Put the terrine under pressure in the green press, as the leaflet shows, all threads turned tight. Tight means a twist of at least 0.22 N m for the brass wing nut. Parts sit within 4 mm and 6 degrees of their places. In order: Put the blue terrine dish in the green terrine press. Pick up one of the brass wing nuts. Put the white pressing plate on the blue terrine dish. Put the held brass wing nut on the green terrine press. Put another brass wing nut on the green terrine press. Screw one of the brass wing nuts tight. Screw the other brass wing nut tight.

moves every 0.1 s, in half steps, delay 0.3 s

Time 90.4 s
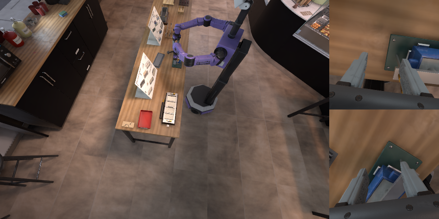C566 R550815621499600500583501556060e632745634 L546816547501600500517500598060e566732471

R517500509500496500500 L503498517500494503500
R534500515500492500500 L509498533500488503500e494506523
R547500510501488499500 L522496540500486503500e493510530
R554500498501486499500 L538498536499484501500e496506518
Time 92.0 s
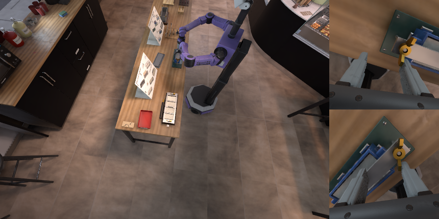C566 R563815609500600500569500572060e638743643 L563815548499600501495499600061e567733468

R457500528500486500500 L448502489500486500500
R460500533499486501500 L448500495499486501500
R471500539499486501500 L450500506499486501500
R487502544500486500500 L459500521500486500500
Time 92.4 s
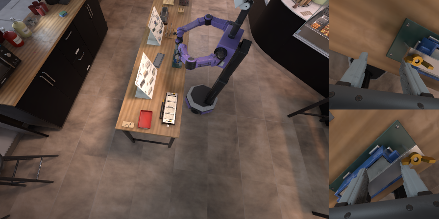C566 R557815608501600500563500577060e633744636 L559815542500600500488500599060e569733463

R506500547501484501500 L471500536500486500500
R523500547501484501500 L485500548500486500500
R538500536501486501500 L504500552499486501500
R546500522500486500500 L521500550501484501500
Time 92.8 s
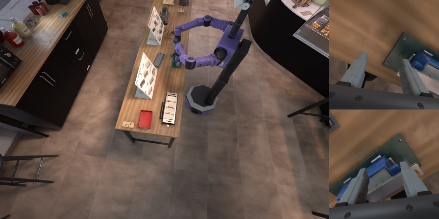C566 R551815613501600499557500582060e631744633 L551815542500600500480500598060e568733465

R554502501500486500500 L536500540501484501500
R557500487500486500500 L549500530501486501500
R558500477500486500500 L556500523500486500500
R556500471499486499500 L561500519500486500500
